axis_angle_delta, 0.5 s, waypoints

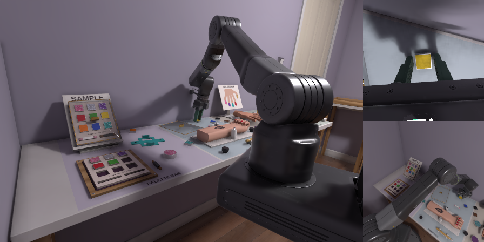R 589 -466 19, 17 1 -98, 4 -100 -1, 38. Base. Camera 3 514 318, 56 -78 -27, -80 -59 5

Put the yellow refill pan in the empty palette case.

position: 0.0 0.0 -0.2; gripper: 2.5
base: 0.0 0.1 0.0
